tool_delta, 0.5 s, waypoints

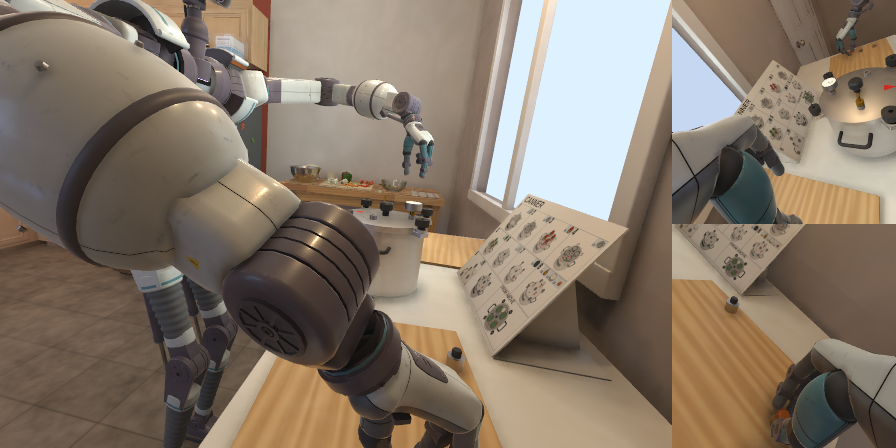R 95 311 249, -1 100 1, 98 1 19, 11, tips 22 43 153, 34 74 155, 9 74 155. L 275 63 1115, -1 100 0, -45 0 89, 37, tips 21 -19 154, 21 -97 155, 9 -55 93. Base. Camera 1213, 2 24 97, 100 -8 0

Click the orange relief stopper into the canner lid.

R500500500500500500489t500505498i499495499m500498499 L500500500500500500499t500500500i500500500m500500500 B500500500
